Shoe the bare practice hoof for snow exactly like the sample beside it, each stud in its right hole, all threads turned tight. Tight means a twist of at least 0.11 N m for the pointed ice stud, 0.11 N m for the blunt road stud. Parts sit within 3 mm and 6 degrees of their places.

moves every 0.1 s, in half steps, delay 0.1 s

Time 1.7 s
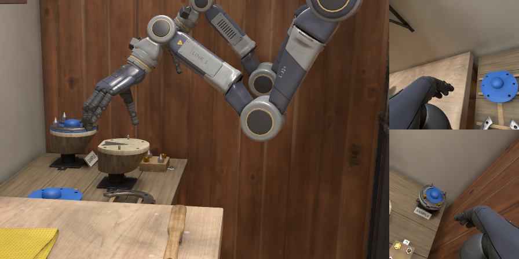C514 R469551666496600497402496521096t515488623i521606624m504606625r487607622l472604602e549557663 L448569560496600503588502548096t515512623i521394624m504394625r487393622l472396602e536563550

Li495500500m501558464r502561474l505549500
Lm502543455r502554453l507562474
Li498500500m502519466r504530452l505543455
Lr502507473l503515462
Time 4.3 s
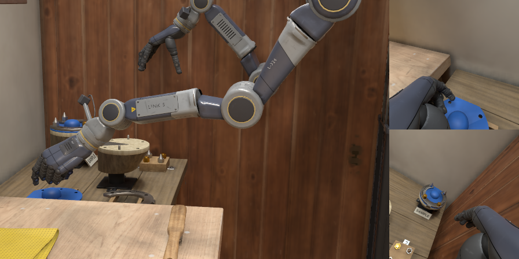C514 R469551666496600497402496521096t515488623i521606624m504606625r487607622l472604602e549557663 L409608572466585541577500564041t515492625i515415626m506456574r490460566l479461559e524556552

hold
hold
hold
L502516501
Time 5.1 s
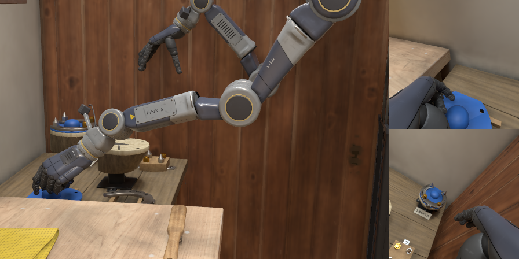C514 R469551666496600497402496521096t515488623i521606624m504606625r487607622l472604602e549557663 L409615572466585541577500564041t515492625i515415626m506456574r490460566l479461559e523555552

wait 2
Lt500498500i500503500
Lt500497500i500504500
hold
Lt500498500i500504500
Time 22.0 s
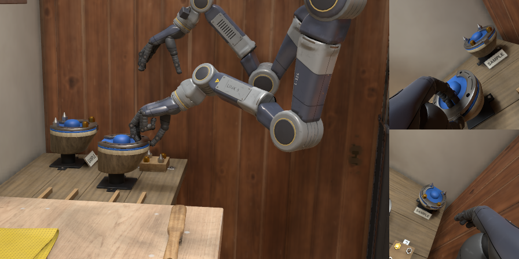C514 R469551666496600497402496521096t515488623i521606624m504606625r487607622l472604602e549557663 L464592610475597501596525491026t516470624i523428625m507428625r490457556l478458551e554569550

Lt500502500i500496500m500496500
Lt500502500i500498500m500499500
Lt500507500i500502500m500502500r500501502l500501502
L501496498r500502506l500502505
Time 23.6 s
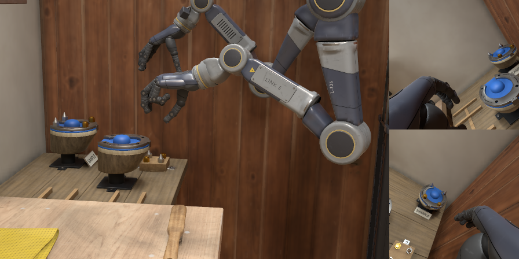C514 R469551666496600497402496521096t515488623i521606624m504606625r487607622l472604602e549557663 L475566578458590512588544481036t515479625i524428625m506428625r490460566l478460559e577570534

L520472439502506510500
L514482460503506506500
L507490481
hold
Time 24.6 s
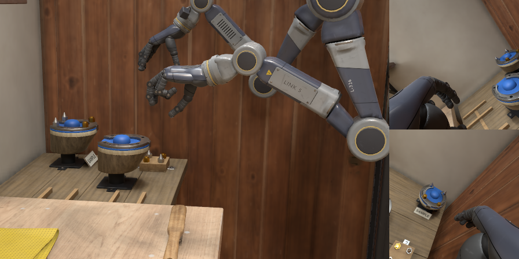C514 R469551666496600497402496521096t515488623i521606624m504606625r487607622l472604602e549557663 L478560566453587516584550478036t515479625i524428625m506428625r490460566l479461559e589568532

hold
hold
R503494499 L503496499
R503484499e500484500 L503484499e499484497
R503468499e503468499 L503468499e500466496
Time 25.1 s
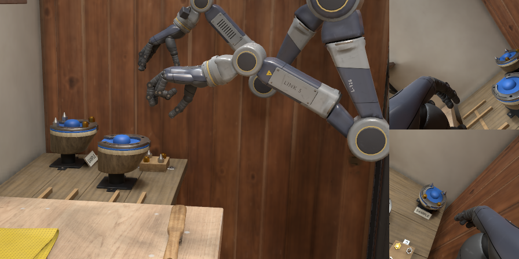C514 R469550666496600497402497521096t515488623i521606624m504606625r487607622l472604602e549557663 L478560566453587516584550478036t515479625i524428625m506428625r490460566l479461559e589568532

R503456499e500458500 L503456499e498458499
R503448499e494454503 L503448499e492462503
R501450498e494454503 L502450501e491462504
R501456498e497458501 L502454501e496460503
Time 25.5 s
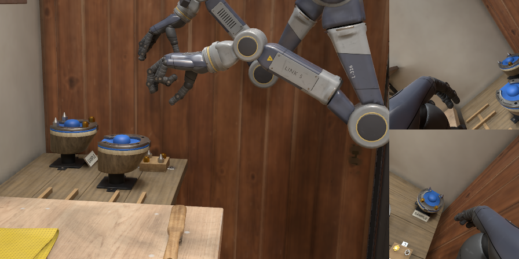C514 R469541666496600497402496521096t515488623i521606624m504606625r487607622l472604602e548548664 L478551566453587516584550478036t515479625i524428625m506428625r490460566l479461559e588560531

R502458501e498458499 L503458499e499460502
R503458499e500460500 L503460499e500460500
R503458499e500460500 L503460499e500460500
R503460499e500460500 L503460499e500460500
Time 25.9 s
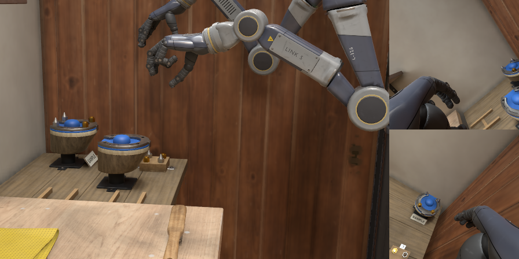C514 R469532666496600497402496521096t515488623i521606624m504606625r487607622l472604602e548539664 L478541566453587516584550478036t515479625i524428625m506428625r490460566l479461559e588551532

R503468499e505464498 L503468499e504458497
R503482499e508476497 L503482499e506466497
hold
hold
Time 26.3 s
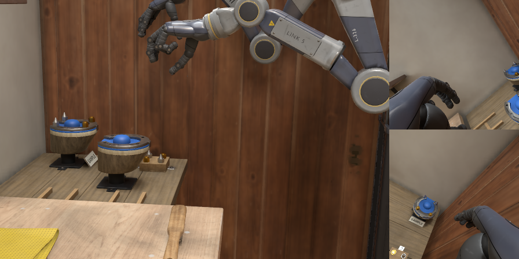C514 R469525666496600497402496521096t515488623i521606624m504606625r487607622l472604602e549532663 L478535566453587516584550478036t515479625i524428625m506428625r490460566l479461559e589542531

hold
hold
hold
B500501503
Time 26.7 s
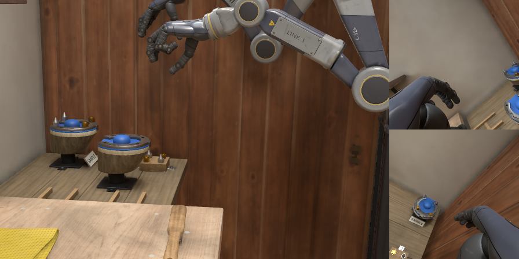C514 R469525666496600497402496521096t515488623i521606624m504606625r487607622l472604602e549532663 L478535566453587516584550478036t515479625i524428625m506428625r490460566l479461559e589542531

B502504512
B503507525
L498500495 B505511538
B506515550
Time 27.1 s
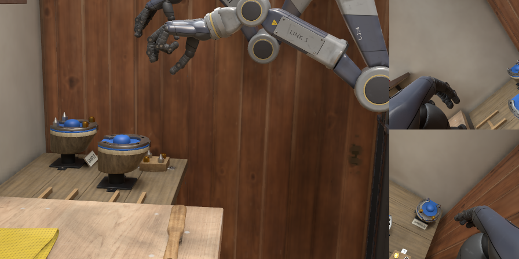C514 R465525660496600496402496517096t515488623i521606624m504606625r487607622l472604602e545532660 L479535561452587514584550481036t515479625i524428625m506428625r490460566l479461559e590542529

B507518559
B507520565
B508522570
B508522573
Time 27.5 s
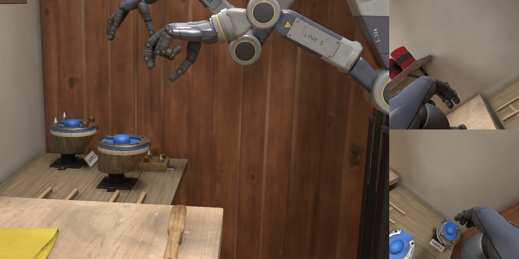C514 R450525628497600496400497499096t515488623i521606624m504606625r487607622l472604602e529531643 L480535533450587506587550496036t515479625i524428625m506428625r490460566l479461559e596542522

B508522573
B507521570
B507520565
B507517558
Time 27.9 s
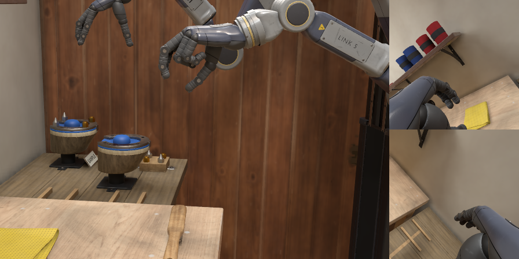C514 R440525585498600495403497477096t515488623i521606624m504606625r487607622l472604602e514532617 L491535499450587495585550515036t515479625i524428625m506428625r490460566l479461559e606542514

B506515549
B504511537
B503507525
B502503512
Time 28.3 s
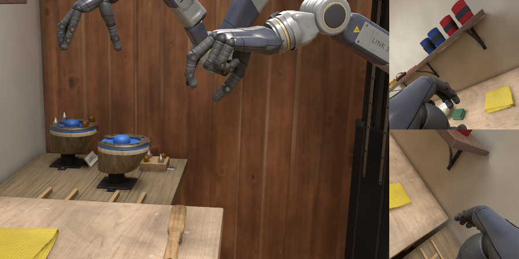C514 R439525554498600495407497463096t515488623i521606624m504606625r487607622l472604602e507532597 L502535477452587487582550528036t515479625i524428625m506428625r490460566l479461559e614542510

hold
hold
hold
hold
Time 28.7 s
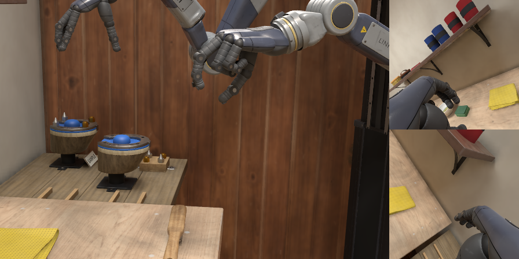C514 R439525551498600495408496461096t515488623i521606624m504606625r487607622l472604602e506532595 L504535475452587486581550530036t515479625i524428625m506428625r490460566l479461559e615542510

hold
hold
hold
hold
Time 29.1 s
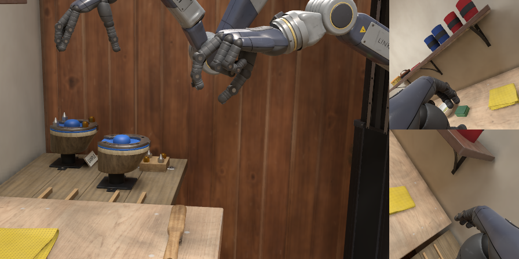C514 R439525551498600495408496461096t515488623i521606624m504606625r487607622l472604602e506532595 L504535475452587486581550530036t515479625i524428625m506428625r490460566l479461559e615542510

hold
Rm500497500
Ri498500500m500480498r500487501l500497502
Ri496500500m500453483r500460494l502476507
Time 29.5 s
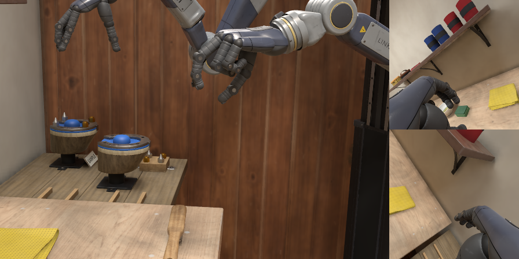C514 R439525551498600495408496461096t515488623i521606624m504606625r487607622l472604602e506532595 L504535475452587486581550530036t515479625i524428625m506428625r490460566l479461559e615542510

Ri495500500m502444459r502439468l506444494
Rm503461454r503450451l507439465
Ri498500500m502485468r502476453l504463454
Rr501496474l501491465
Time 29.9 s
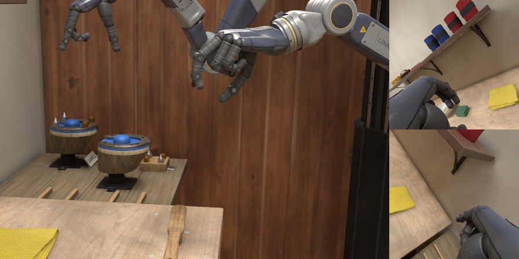C514 R439525551498600495408496461072t515488623i516605624m506546588r489544592l477548596e506532595 L504535475452587486581550530036t515479625i524428625m506428625r490460566l479461559e615542510

Rm500500496r500500491l500500488
Rt500501500i500498500r500500498l501501495
R507510517500504500500t500510501i500490501
R516524540500510500500t500513501i500488501
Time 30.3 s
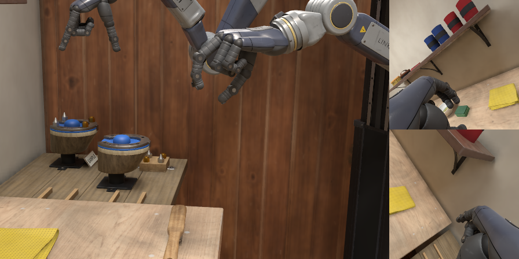C514 R439525551498600495408496461071t515488623i516605624m506544575r490540567l478538562e506532595 L504535475452587486581550530036t515479625i524428625m506428625r490460566l479461559e615542510

R524536562500516500500t500515501i500485501
R529544578501520498500t500513500i500486500
R530550585501522498500t500513500i500487500
R530552585500522500500t500513500i500488500
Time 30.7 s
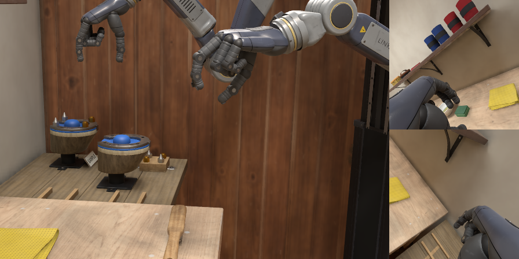C514 R443533563498600495404497471046t515505624i516587625m506544574r490540566l479539560e516538599 L504535475452587486581550530036t515479625i524428625m506428625r490460566l479461559e615542510

R531552584503522499500t500512500i500488500
R528552584503522499500t500510500i500489500
R528552584501522498500t500509500i500495500
R531552584501522498500t500502500i500497500
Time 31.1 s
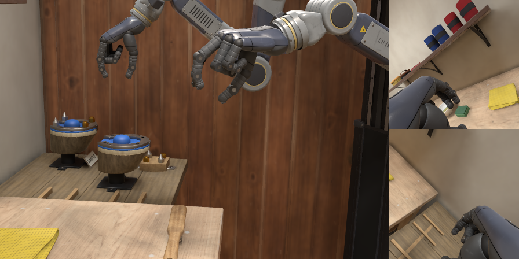C514 R449545582498600496401498488023t515519624i516572625m506544574r490540566l479539560e534544602 L504535475452587486581550530036t515479625i524428625m506428625r490460566l479461559e614542510

R531552584503522499500t500503500i499498500
R530552585503522499500t500503499i500495499r500500499l500500499
R530552585501522498500t500501500i499500500
R531552584500522500500t500504499i500496499
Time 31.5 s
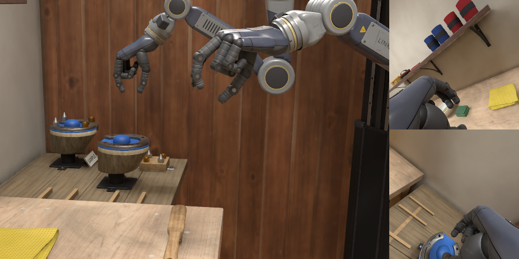C514 R456556601499600497400499505017t515524624i515568625m506544574r490540566l479539560e549545600 L504535475452587486581550530036t515479625i524428625m506428625r490460566l479461559e614542510

R529552583502522501500t500499500i500501500
R529550583503522499500t500500501r500500501
R530552585501522498500t500499501i500502501
R530552585501522498500
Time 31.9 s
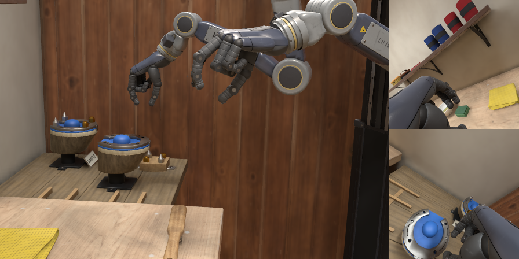C514 R462568620499600498402499522015t515525624i515567625m506544574r490540566l479539559e558545597 L504535475452587486581550530036t515479625i524428625m506428625r490460566l479461559e614542510

R529554583503522499500
R529558580503524499500
R524566566502524501500
R519572550502522501500
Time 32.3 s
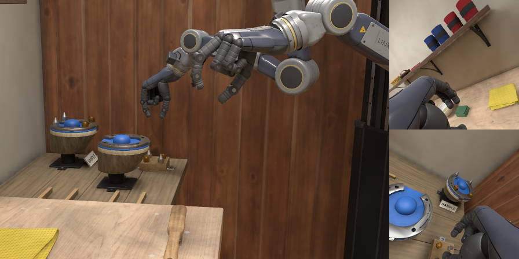C514 R469581638500600499408500539016t515525625i515568626m506544574r490540566l479539559e560544594 L504535475452587486581550530036t515479625i524428625m506428625r490460566l479461559e614542510

R513576531501520498500
R509576518501518498500
R503564506502516501500
R502548501502512501500
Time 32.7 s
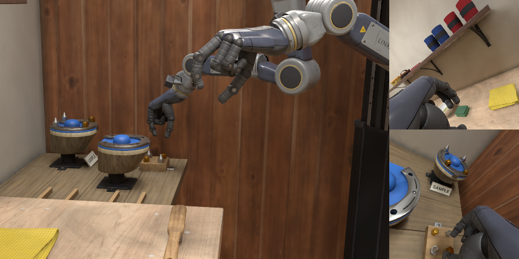C514 R471598646500600499415501553016t515525625i515568626m506544574r490540566l479539559e560544594 L504535475452587486581550530036t515479625i524428625m506428625r490460566l479461559e614542510

R503528499
hold
hold
hold
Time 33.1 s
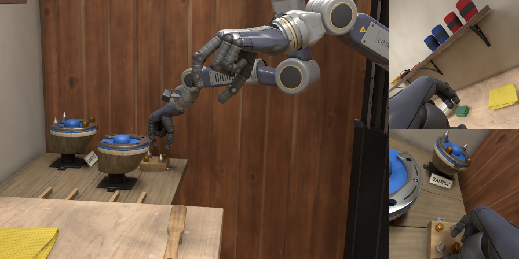C514 R471605646500600500418500557016t515525625i515568626m506544574r490540566l479539559e560544594 L504535475452587486581550530036t515479625i524428625m506428625r490460566l479461559e614542510

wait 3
R504498500
hold
R502498501
hold
R500504500
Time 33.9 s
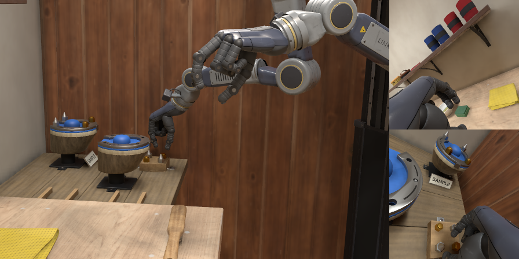C514 R472605646500600500418500557016t515525625i515568626m506544574r490540566l479539559e561544594 L504535475452587486581550530036t515479625i524428625m506428625r490460566l479461559e614542510

R499518497500502500500
R498528495
R499532497
R500530500
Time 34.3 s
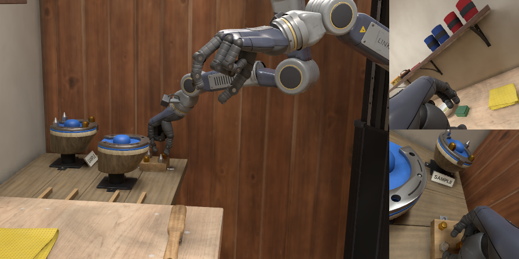C514 R471609646500600500418500558016t515525625i515568626m506544574r490540566l479539559e560544594 L504535475452587486581550530036t515479625i524428625m506428625r490460566l479461559e614542510

R502526501
R503520499
hold
hold
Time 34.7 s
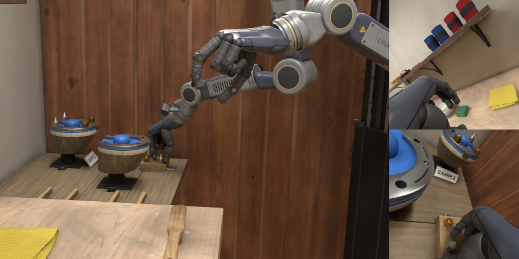C514 R471615646500600500418500558016t515525625i515568626m506544574r490540566l479539559e559545595 L504535475452587486581550530036t515479625i524428625m506428625r490460566l479461559e614542510

R502498501t500503500i500497500
Rt500507500i500494500
R502500501i500494500
Rt500506500i500494500
Rt500505500i501494500
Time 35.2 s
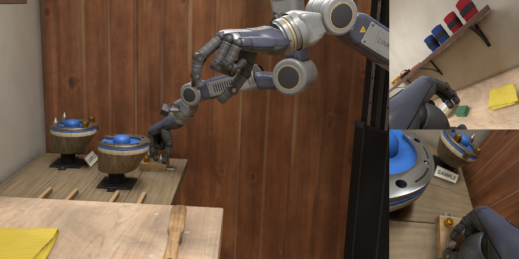C514 R471615646500600500418500558008t515531625i515564626m506544574r490540566l479539559e559545595 L504535475452587486581550530036t515479625i524428625m506428625r490460566l479461559e614542510

Rt500506500i501493500
Rt500505498i501493498r500500499
Rt501512495i502488495m500500497r500500497l500500498
R503500499t502518493i503482492l501500497
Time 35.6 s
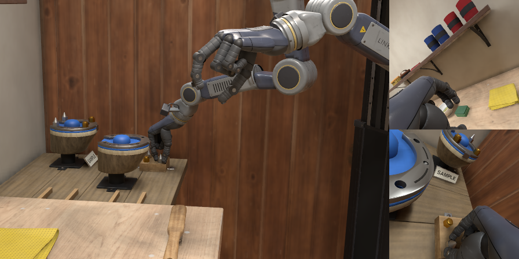C514 R471615646500600500418500558005t515533625i516561627m506544574r490540566l479539559e559545595 L504535475452587486581550530036t515479625i524428625m506428625r490460566l479461559e614542510

R502486501m500500497r500500497
R502466501m500500497r500500497l501501497
R499456497502494501500m500500497r500500497
R497454492500486500500m500500497r500500497l500500498
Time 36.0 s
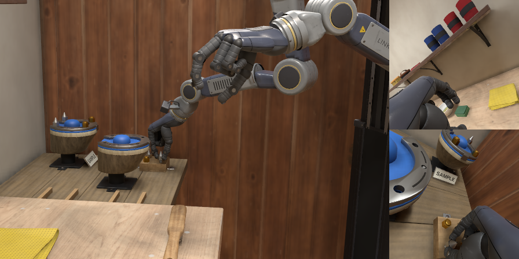C514 R471611646500600500418500558003t515533624i516560625m506544571r490540562l479539556e559544594 L504535475452587486581550530036t515479625i524428625m506428625r490460566l479461559e614542510

R493446487500478500500m500500497r500500497l500500498
R487436482500470500500
R485432481500464500500t502518494i502484494m500500497r500501498l500501498
R485430481500462500500
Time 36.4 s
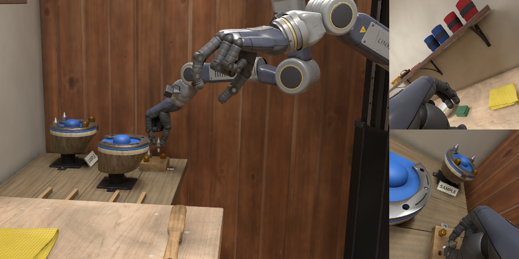C514 R469600643500600500410500544004t515533624i516560625m506544567r490540559l479540553e560544594 L504535475452587486581550530036t515479625i524428625m506428625r490460566l479461559e614542510

R484432478498464499500m500500497r500501498
R482436477498464499500
R479446471500462500500m500501498r500501499l500501499
R474456467499462502500
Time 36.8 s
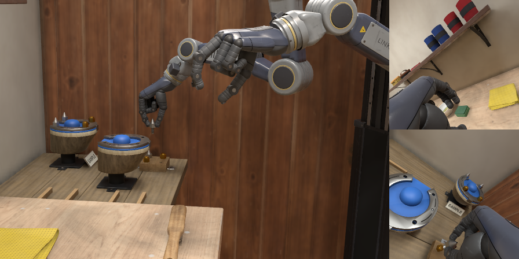C514 R465585638500600500401500517004t515533624i516560625m507544564r490541557l478541552e555545596 L504535475452587486581550530036t515479625i524428625m506428625r490460566l479461559e614542510

R469468459499464502500
R465478455500464500500r499502499
R461488449498464499500
R459494445498464499500
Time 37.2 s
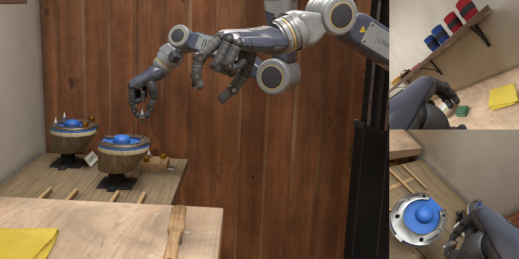C514 R458578629500600501401500488004t515533624i516560625m507545563r490542556l478542551e548545599 L504535475452587486581550530036t515479625i524428625m506428625r490460566l479461559e614542510

R458498442500462500500
R455498443500462500500
R455500443500464500500e456492520
R455500443499464502500
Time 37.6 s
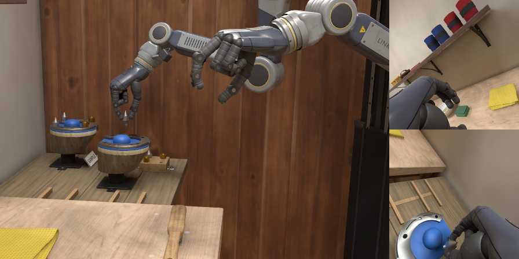C514 R447577617501600500408501460004t515533624i516560625m507545563r490543556l478542551e538545602 L504535475452587486581550530036t515479625i524428625m506428625r490460566l479461559e614542510

R461502449499466502500
R466506453500466500500
R477512466500472500500
R490518484499482502500
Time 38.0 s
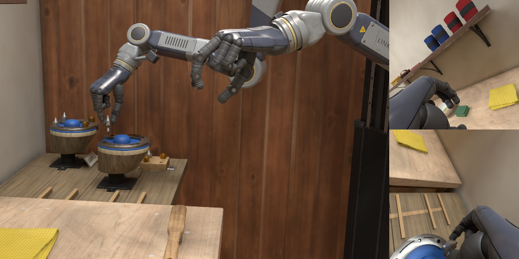C514 R438578605501600500423501436004t515533624i516560625m507545563r490543556l478542551e528542606 L504535475452587486581550530036t515479625i524428625m506428625r490460566l479461559e615542510

R500514496499490502500
hold
hold
hold
